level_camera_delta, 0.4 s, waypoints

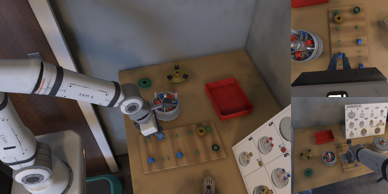R -19 768 463, 36 93 6, 17 0 -99, 16. Camera 829, -7 78 63, 100 9 0

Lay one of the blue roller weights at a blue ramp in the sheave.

R501529500500500500508
